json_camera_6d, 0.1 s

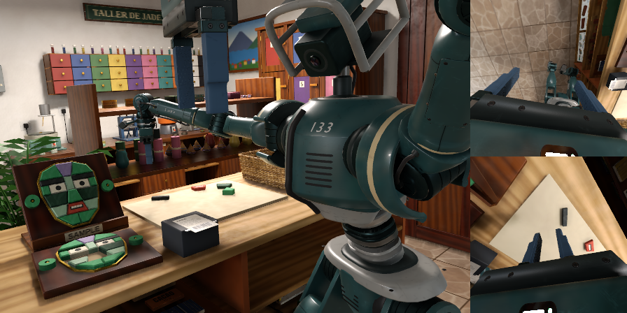R -311 12 1364, 5 98 18, -17 -17 97, 29. L -39 -63 413, 5 98 19, -36 -16 92, 110. Base. Camera 438, -5 -98 -19
{"right": {"position": [-0.311, 0.012, 1.364], "rotation": [-0.985, 0.083, -0.154, -0.166, -0.169, 0.972], "gripper": 0.029}, "left": {"position": [-0.039, -0.063, 0.413], "rotation": [-0.931, 0.114, -0.347, -0.362, -0.160, 0.918], "gripper": 0.110}, "base": [0.000, 0.000, 0.000]}

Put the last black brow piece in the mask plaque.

{"right": {"position": [-0.301, 0.044, 1.404], "rotation": [-0.991, 0.074, -0.108, -0.120, -0.183, 0.976], "gripper": 0.029}, "left": {"position": [-0.040, -0.063, 0.414], "rotation": [-0.931, 0.114, -0.347, -0.362, -0.159, 0.919], "gripper": 0.110}, "base": [0.000, 0.000, 0.000]}
